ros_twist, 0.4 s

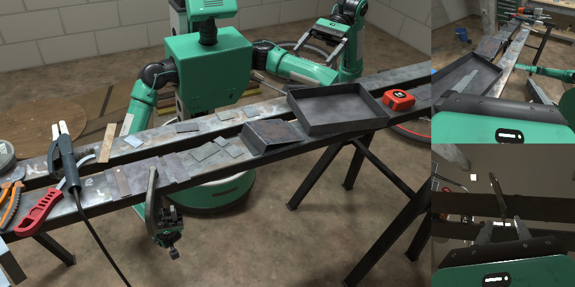R 685 -405 704, 26 -10 96, 23 97 4, 50. L 538 145 1025, 31 -82 -48, -95 -32 -7, 110. Camera 1358 -538 1563, -68 30 -66, 39 92 1

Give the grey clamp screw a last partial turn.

right_twist: {linear: {x: 0.013, y: 0.001, z: 0.048}, angular: {x: 0.02, y: -0.19, z: 0.30}}
right_gripper: {position: 0.032}
left_twist: {linear: {x: 0.000, y: 0.000, z: 0.000}, angular: {x: 0.00, y: 0.00, z: 0.00}}
left_gripper: {position: 0.110}
